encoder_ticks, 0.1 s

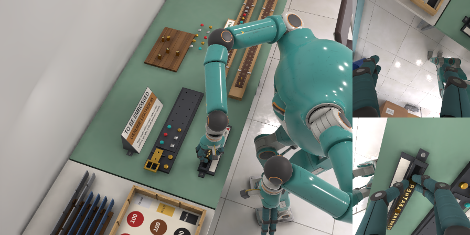R joints 137 11 -99 75 109 -70 86, 441 171 41, 7 -1 -100, 100 3 7, 7, tips 0 -13 145, 12 10 146, -12 13 147. L joints -22 95 79 109 -72 115 -66, 330 480 234, 0 0 -100, 0 -100 0, 126, tips 0 75 145, 12 -74 147, -12 -74 147. Torso joints 367. Base. Camera 634 978 1394, -5 -60 -80, -100 9 0
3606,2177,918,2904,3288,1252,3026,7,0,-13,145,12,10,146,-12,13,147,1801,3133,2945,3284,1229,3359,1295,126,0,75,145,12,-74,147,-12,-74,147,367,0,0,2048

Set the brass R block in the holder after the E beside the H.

3604,2178,916,2910,3284,1256,3030,0,0,-11,145,12,9,146,-12,9,145,1801,3133,2945,3284,1230,3359,1295,126,0,75,145,12,-74,147,-12,-74,147,367,0,0,2048
